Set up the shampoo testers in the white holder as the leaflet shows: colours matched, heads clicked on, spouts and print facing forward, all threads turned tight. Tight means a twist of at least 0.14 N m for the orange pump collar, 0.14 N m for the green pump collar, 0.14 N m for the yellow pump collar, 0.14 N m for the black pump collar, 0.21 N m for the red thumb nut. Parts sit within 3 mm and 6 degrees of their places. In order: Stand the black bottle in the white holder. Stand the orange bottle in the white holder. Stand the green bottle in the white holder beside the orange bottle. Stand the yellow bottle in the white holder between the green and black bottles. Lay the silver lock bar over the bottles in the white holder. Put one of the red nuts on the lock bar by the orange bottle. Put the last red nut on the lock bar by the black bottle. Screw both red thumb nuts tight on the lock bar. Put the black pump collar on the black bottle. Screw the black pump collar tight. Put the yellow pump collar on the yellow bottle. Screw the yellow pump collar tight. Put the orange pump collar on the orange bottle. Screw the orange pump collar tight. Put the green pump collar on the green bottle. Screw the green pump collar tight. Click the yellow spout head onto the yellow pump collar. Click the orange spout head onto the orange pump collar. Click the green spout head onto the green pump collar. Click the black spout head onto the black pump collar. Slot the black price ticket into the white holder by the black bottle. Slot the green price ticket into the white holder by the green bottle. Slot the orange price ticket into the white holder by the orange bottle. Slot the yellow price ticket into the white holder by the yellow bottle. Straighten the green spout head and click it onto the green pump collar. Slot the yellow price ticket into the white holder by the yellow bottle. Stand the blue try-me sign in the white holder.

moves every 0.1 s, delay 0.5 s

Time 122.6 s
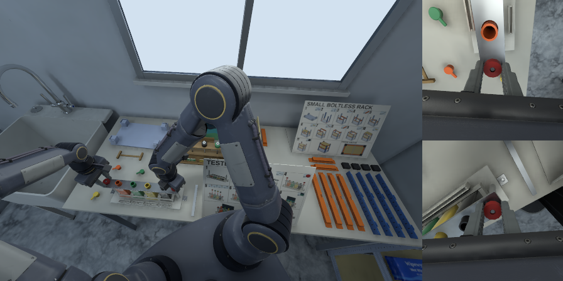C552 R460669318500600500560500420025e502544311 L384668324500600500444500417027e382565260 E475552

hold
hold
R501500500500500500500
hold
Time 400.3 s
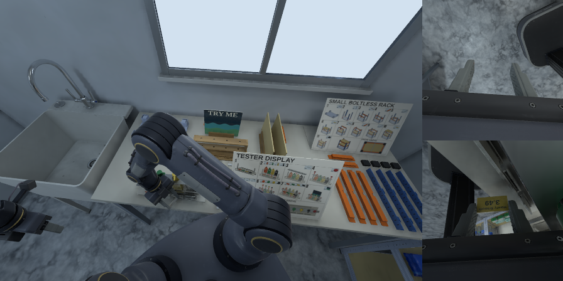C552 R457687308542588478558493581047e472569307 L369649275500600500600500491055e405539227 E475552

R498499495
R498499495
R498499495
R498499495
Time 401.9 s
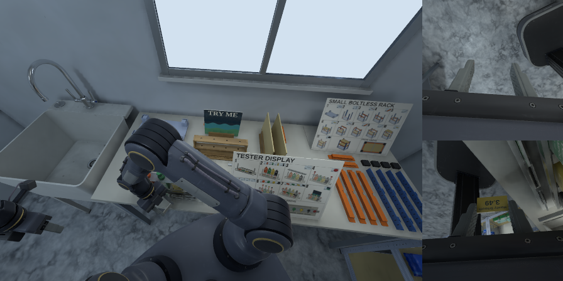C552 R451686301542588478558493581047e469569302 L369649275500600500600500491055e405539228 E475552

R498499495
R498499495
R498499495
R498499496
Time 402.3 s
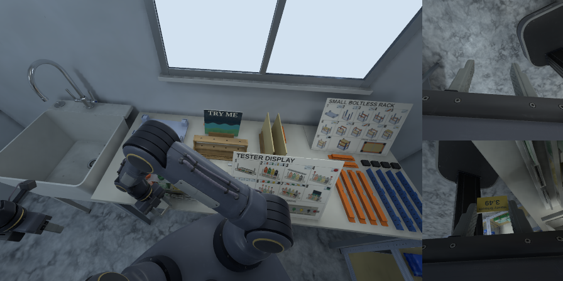C552 R450686299541588478558493581047e469570301 L369649275500600500600500491055e405539228 E475552

hold
hold
hold
hold
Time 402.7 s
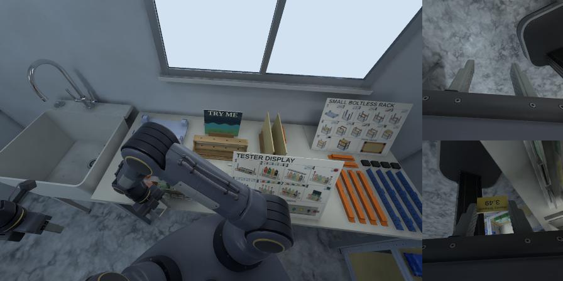C552 R449686297541588478558493581047e468570300 L369649275500600500600500491055e405539228 E475552

hold
hold
R502500500
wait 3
R501492499
R501483499
R502472501
R506466504500500501500 L503499500500499500491
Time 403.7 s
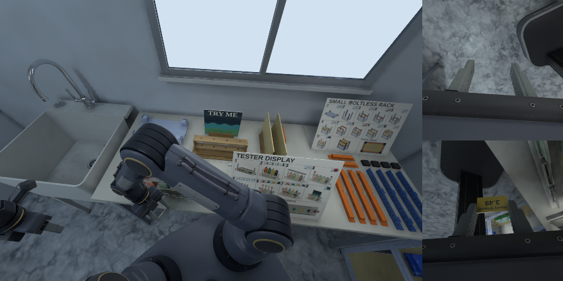C552 R448686296541588478558493581047e468570300 L369649275500600500600500491055e405539228 E475552

R517462513502500503500 L510500506500495500500
R528462522503500505500 L520501513500490500500
R533462527503500506500 L532501523500483500500
R534463528503500506500 L541502529500478500500
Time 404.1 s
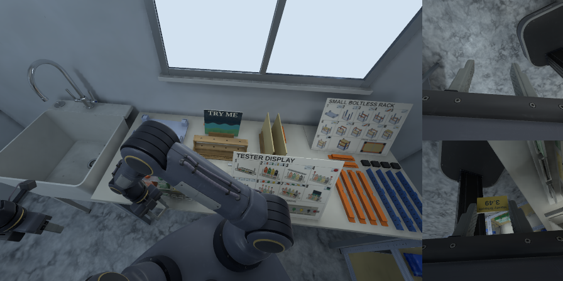C552 R448680296541588478558493581047e471565299 L369649275500600500600500491055e405539228 E475552

R534465528504499506500 L545503532500476500500
R536468529504499506500 L545503531500475500500
R538473531503500506500 L545502532501475500500
R540479533503500505500 L544502532501475500500
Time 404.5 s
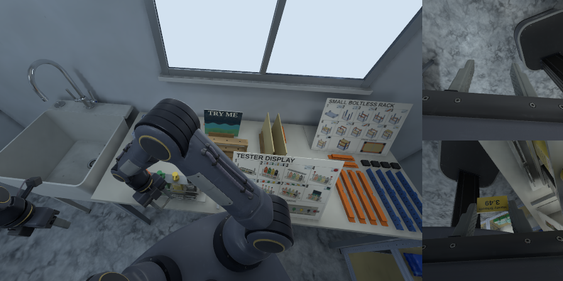C552 R459662306534592482558495581047e486550301 L379649282501600500600500510046e405539229 E475552

R542485535503500505500 L546503532500474500500
R543491534503500506500 L545503531500475500500
R544495535504500506500 L544502532501475500500
R544498535504499505500 L544502532501475500500
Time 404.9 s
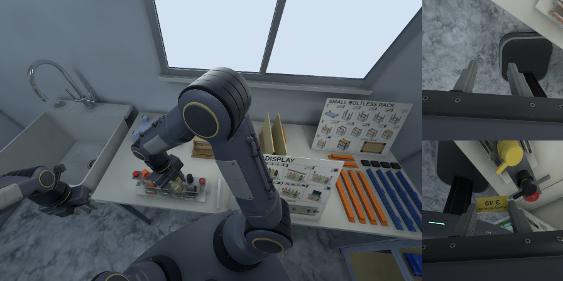C552 R472651317526595486558496581047e506539302 L394651294500600500592500540046e404539237 E475552

R544500536503499505500e528498502 L545502532501475500500
R543501536503500506500e525500503 L545503532500475500500
R544502536503500506500 L545503532500474499500
R543503535504500505500 L542503530501476499500e520508533
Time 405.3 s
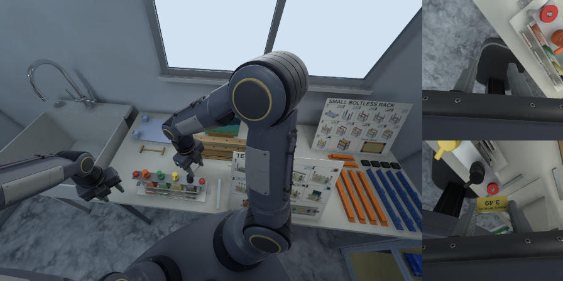C552 R489646332518598490559498581047e524534304 L413652308500600500572500570046e406540250 E475552

R543505535504499505500 L535502525501480500500e518507527
R541505533503499506500 L525501517501486500500
R535504528503500505500 L514500509501492500500
R525503519502500503500
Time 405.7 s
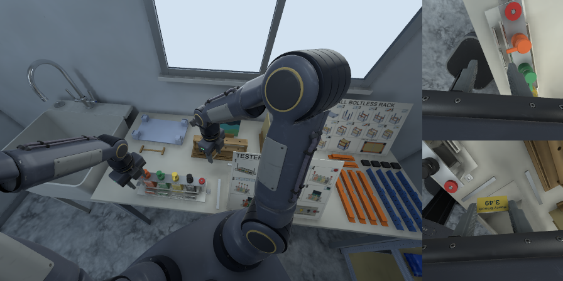C552 R507647347509599494558500581047e536534305 L431653322500600499542501591046e413543266 E475552

R512501510
R503500503501500500500
hold
hold
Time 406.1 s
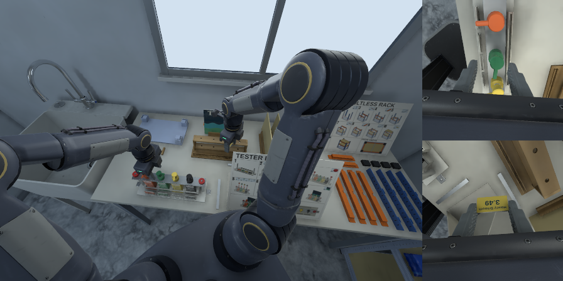C552 R524649361501600498558501582047e542536309 L442654330499600500521500598046e419545274 E475552

hold
hold
R499499498
R498499498 L499499499
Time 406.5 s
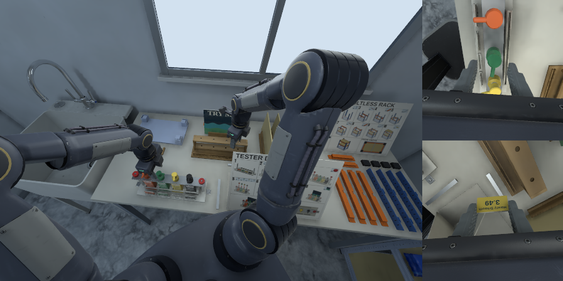C552 R527650364500600499558500582047e544537310 L442654330500600500521500598046e420545274 E475552

hold
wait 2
L500505500
L501512501
L501519501
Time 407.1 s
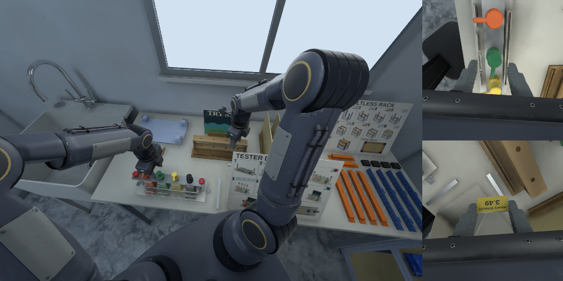C552 R527650364500600499558500582047e543537310 L442654330500600500521500598046e419545274 E475552

L501523500
L500523499
R500499498 L500520498
L500515498
L500510499
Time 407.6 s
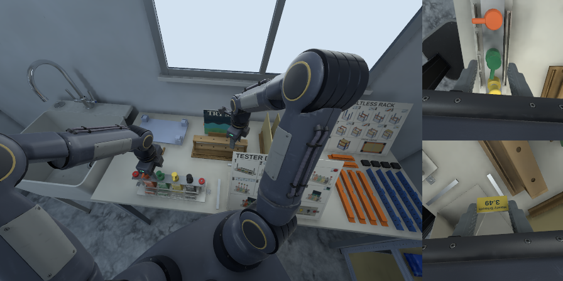C552 R527650364500600499558501582047e543537310 L442658331500600500521500598046e420547278 E475552

L500504499
hold
hold
L500499499500500499476
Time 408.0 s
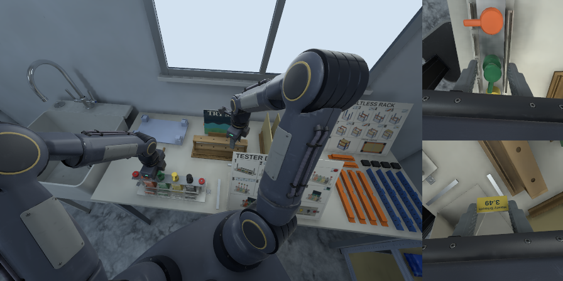C552 R527650364500600499558501582047e543537310 L442667330500600500521500598046e421550283 E475552

hold
hold
hold
hold
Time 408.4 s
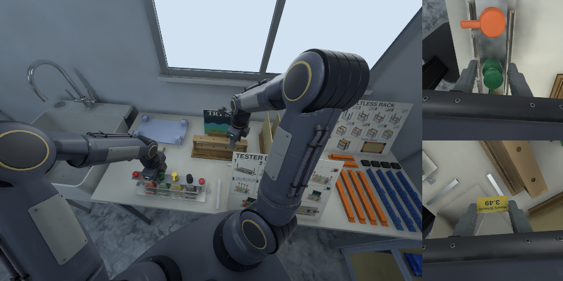C552 R527650364500600499558501582047e543537310 L442669330500600500521500598046e421551283 E475552

hold
hold
L500500499500500500490
hold
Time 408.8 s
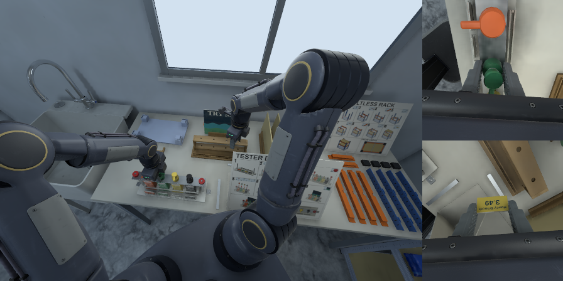C552 R527650364500600499558501582047e544537310 L443669331500600500521500598029e421551283 E475552

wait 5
L500500499500509500500
L500500499500517500500
L500500498500514500500
hold
L499500499500502500500
hold
hold
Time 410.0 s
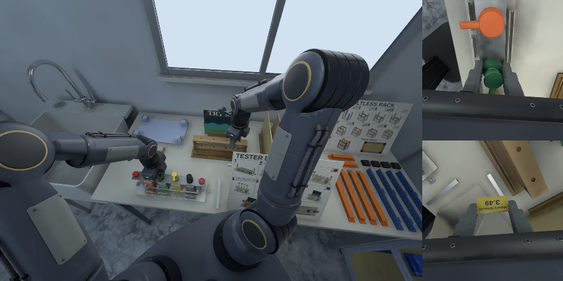C552 R527650364500600499558501582047e543537310 L443669331500600500532500595029e420551283 E475552

L500500499500501501513
hold
hold
hold
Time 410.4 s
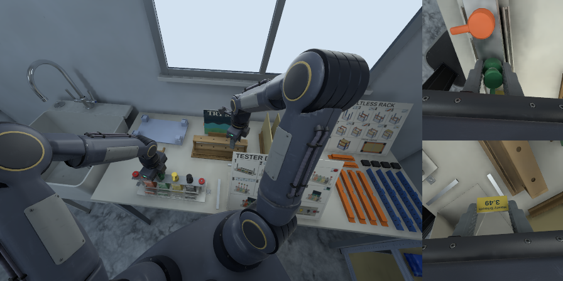C552 R527650364500600499558501582047e543537310 L442669331501600500537500593029e419552283 E475552

hold
hold
L500498499500500499500
L500494498499500497500
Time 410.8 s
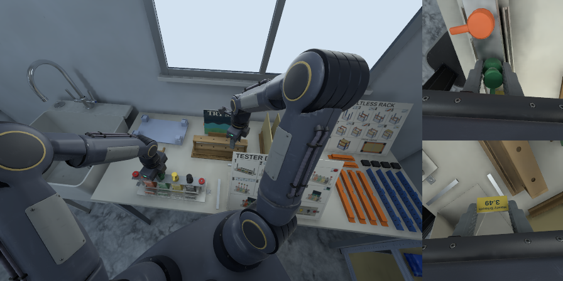C552 R527650364500600499558501582047e543537310 L442669331500600500537500593029e419551284 E475552

L500490499497500494500
L500488499495499491500
L500488499493499489500
L500489499492499489500
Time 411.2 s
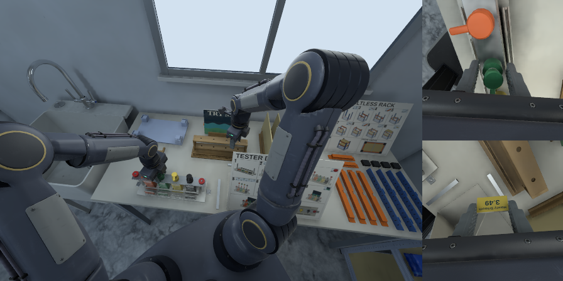C552 R527650364500600499558501582047e543537310 L443669331500600500537500593042e419552284 E475552

L500491499493499491500
L500495499495499495500
L500498499498500498500
hold
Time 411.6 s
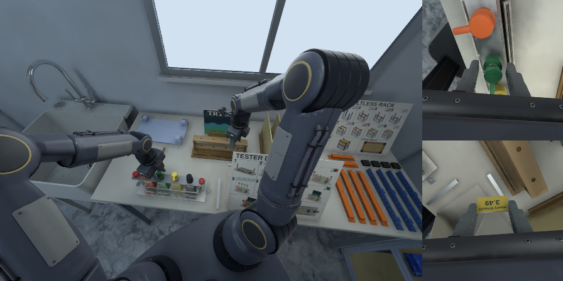C552 R527650364500600499558501582047e544537310 L443664331512599493537502593042e412553281 E475552

hold
L500499499500500500473
hold
hold
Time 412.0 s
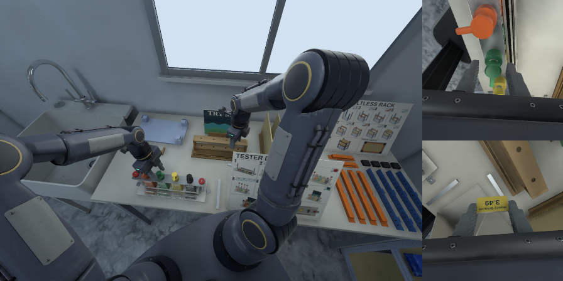C552 R527650364500600499558501582047e544537310 L443662331520597486536506593042e408556282 E475552

hold
hold
hold
hold
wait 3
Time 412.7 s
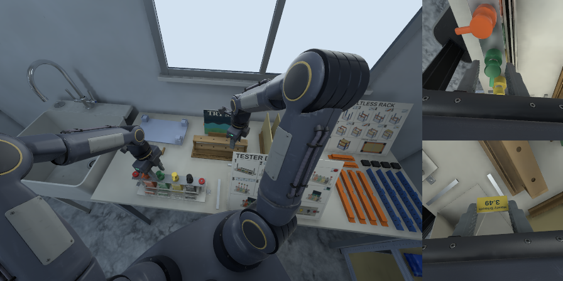C552 R527650364500600499558501582047e544537310 L443662331520597486536506593024e408556282 E475552

L500498498
L500497498
L500494499
L500491499
L500487499501504501500
L500484499502509501500
L499489498502519503500e500499499
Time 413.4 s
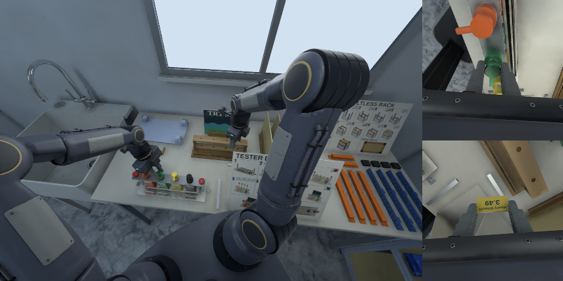C552 R527650364500600499558501582047e544537310 L443662330520597486536506593023e408555281 E475552

L498494498503527504500
L499496499504532504500
L499497499505532503500
L499497499505531503500
